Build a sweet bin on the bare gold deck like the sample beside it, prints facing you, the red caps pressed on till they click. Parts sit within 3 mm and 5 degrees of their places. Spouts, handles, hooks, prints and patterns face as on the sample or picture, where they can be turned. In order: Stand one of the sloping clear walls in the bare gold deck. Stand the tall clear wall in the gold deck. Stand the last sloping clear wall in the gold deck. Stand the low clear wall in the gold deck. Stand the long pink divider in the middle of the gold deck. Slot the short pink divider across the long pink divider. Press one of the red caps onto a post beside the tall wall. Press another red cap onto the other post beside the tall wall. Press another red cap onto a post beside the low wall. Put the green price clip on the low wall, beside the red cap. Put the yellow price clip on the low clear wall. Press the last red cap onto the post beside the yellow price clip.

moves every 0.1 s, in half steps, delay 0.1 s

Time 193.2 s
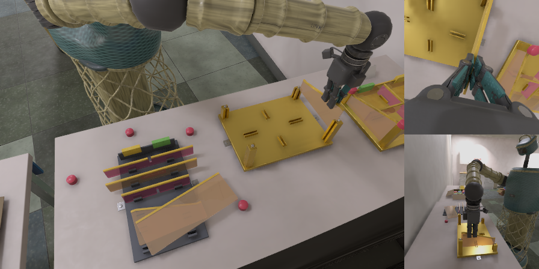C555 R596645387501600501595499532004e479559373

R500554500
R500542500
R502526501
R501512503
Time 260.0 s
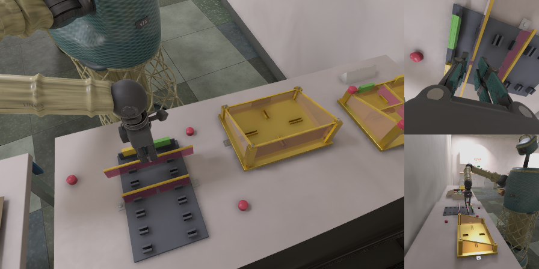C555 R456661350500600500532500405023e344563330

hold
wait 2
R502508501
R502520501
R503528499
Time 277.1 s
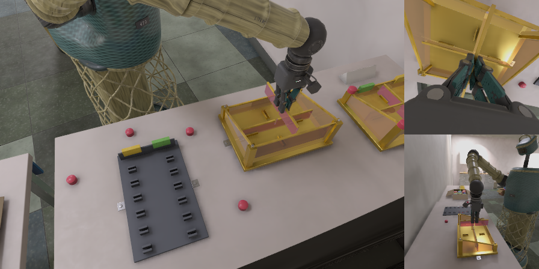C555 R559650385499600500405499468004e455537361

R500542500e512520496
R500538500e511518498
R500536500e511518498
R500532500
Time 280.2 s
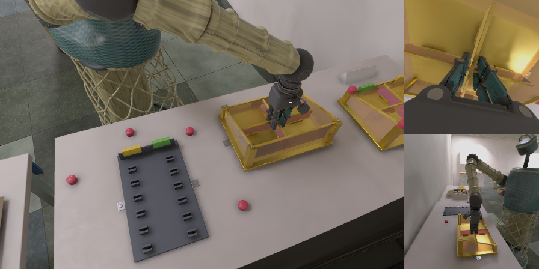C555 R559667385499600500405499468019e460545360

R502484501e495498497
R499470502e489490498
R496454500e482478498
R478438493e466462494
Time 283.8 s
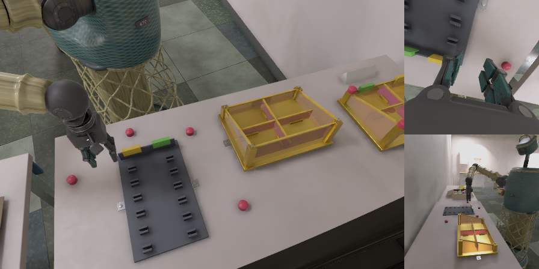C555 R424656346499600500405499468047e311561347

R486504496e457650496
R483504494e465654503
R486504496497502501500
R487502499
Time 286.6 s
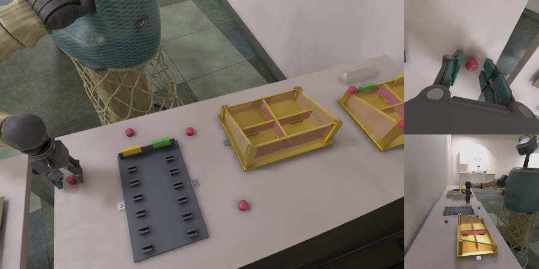C555 R395675337499600499405499468047e283637374

hold
R502502501
hold
R502500501500500500460
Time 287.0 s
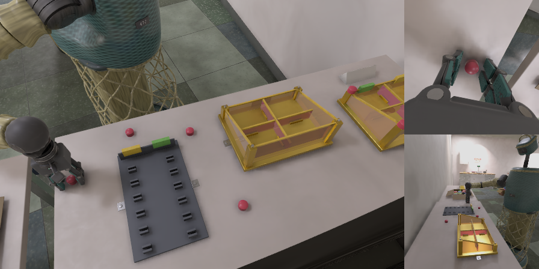C555 R395677337499600499405499468047e282635374

R500500500500500500460
R500498500500500500460
R499498502500500500474
hold
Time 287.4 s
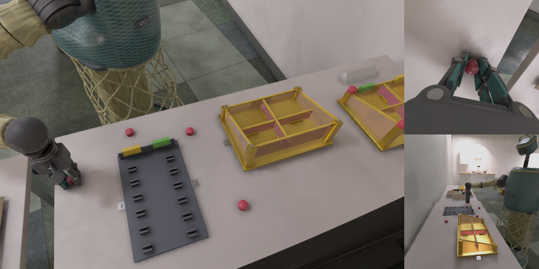C555 R395677337500600499405499468025e282635374

R502500501
hold
hold
hold
R502492501
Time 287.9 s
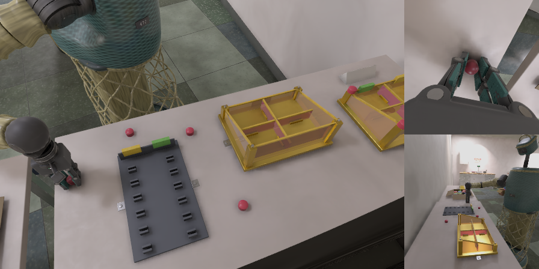C555 R395677337500600499405499468025e282635374

R503482502
R517468504500496500500
R536456504500488500500
R561452506502480501500
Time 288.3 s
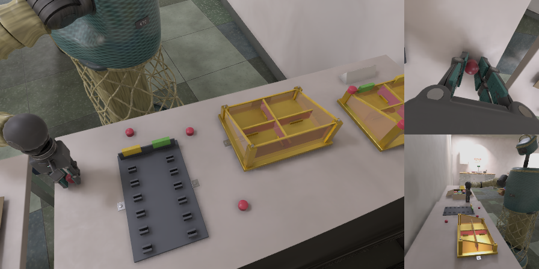C555 R397672337500600499406500466025e284630369

R578454508500476500500
R583458508500474500500
R581466511500474500500
R577470509501474498500
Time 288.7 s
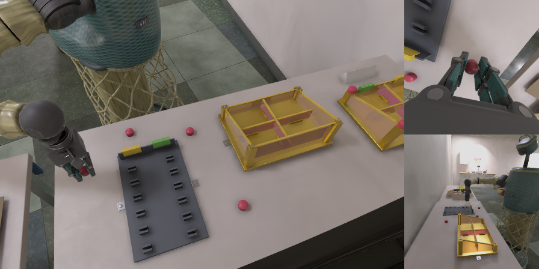C555 R412663339499600499413499451025e293612355

R580472509501474498500
R583472508501472498500
R589472510501470498500e592394452
R593472510501470498500
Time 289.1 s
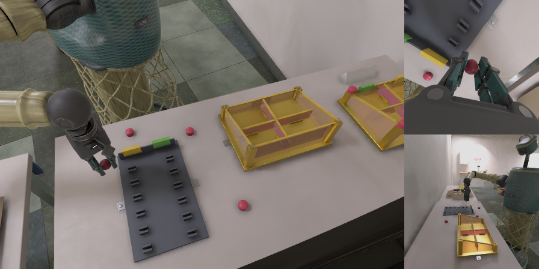C555 R429657340499600499424499435025e310585341

R598474511501468498500
R606472509499466497500
R609474511499466497500
R609474511500464500500e616440479
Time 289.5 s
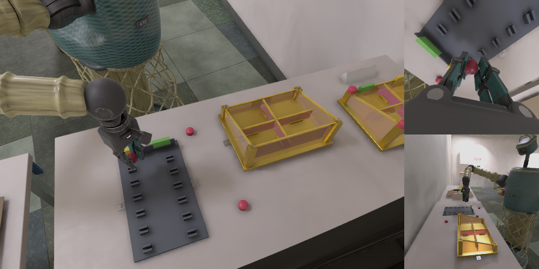C555 R450652342499600500442499418025e335564333

R609476511500464500500e615454484
R609478511501464498500e614462490
R609480511499464497500e609468494
R609480511499464497500e609478496
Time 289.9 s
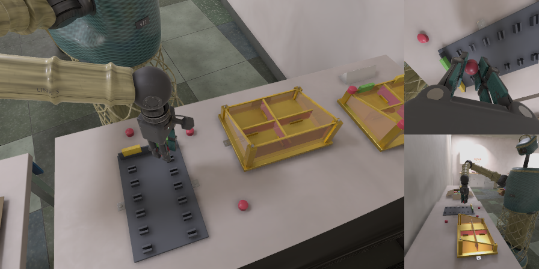C555 R477646345499600500469499405025e367550329

R609482511499464497500e609482501
R611484509501464498500e607488504
R611484509501464498500e606494506
R608486510498466499500e602500508
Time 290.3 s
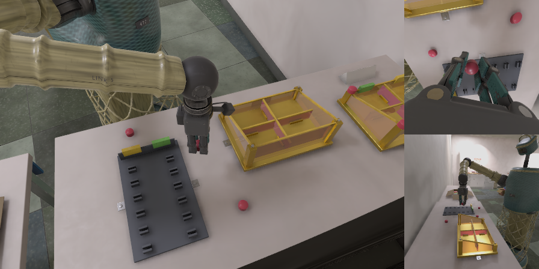C555 R501642347499600500496500400025e391547330

R602490508498468499500
R594496508499468497500
R581498507499472497500
R566504504499478497500e559518507
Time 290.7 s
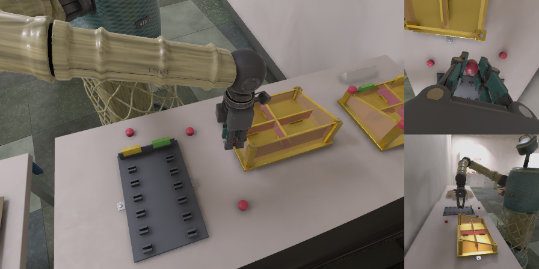C555 R520641349499600500518500402025e407547332

R553506503499484497500
R535512501500488500500
R519510503
R508508503
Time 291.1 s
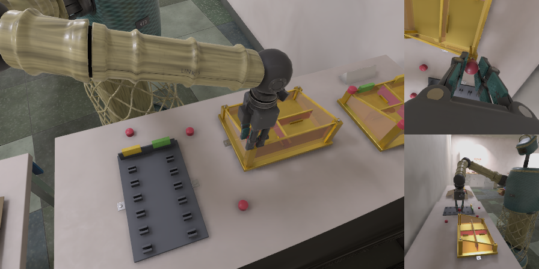C555 R532642350499600499531500405025e418550334

hold
R500500500
hold
R502500501500498500500
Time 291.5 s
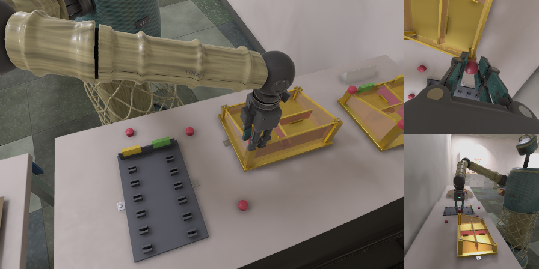C555 R533643350500600499531500405025e419550334

hold
hold
hold
R499506502
R499512502499500497500
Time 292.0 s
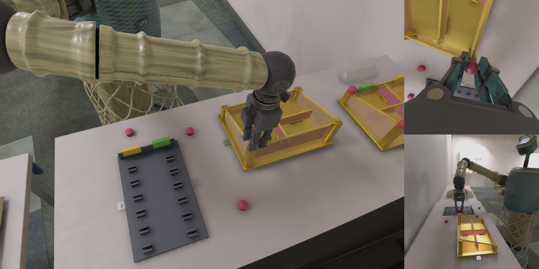C555 R533644350500600499532500405025e419551334

R500514500
R498512499500500500500
R500512500
R502510501
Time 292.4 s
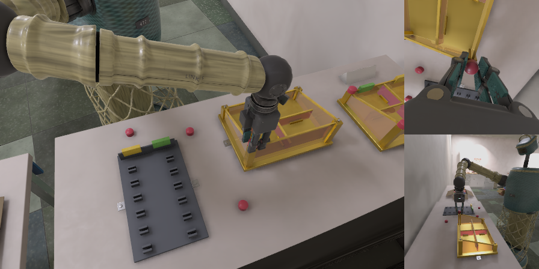C555 R533646350500600499532499405025e419552334

R500506500
hold
hold
hold
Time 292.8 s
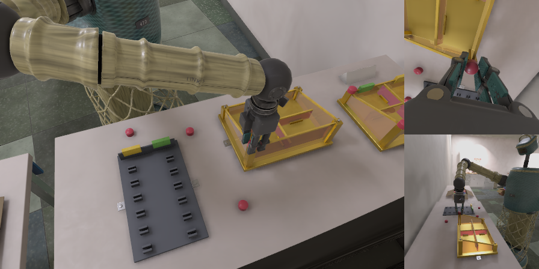C555 R533648350500600499532499405025e419552334

R500506500
R500512500
R500516500e500512496
R500520500e503516495
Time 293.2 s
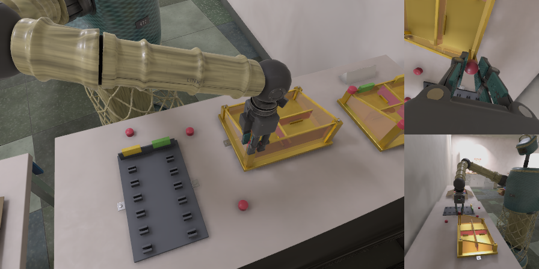C555 R533649350500600500532500405025e420552334

R500528500
R500532500
R500534500
hold
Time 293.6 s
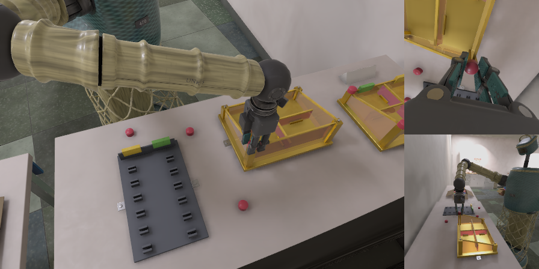C555 R533649350501600499532499405025e420553333

hold
R500518500
R500504500500500500516
R500502500
R500500500
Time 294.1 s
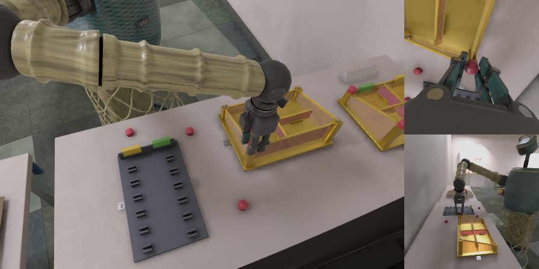C555 R533649350500600499532499405035e419553334

hold
hold
hold
R500494500
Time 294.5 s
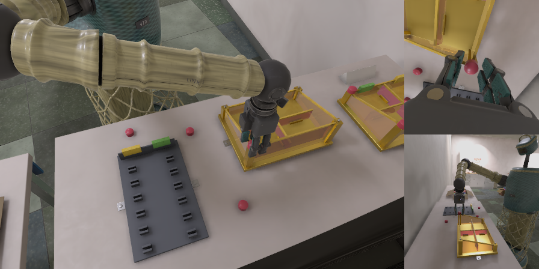C555 R533649350501600499532499405041e419553334

R499486502
R500470500
R499458494500500500506e490490501
R495452471
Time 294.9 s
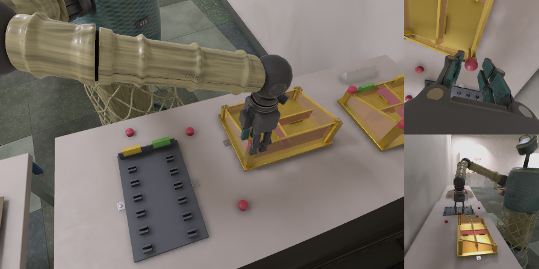C555 R533644350501600499532499405041e419551334

R489456443
R484474421
R483498408e476520485
R483526408e483534482
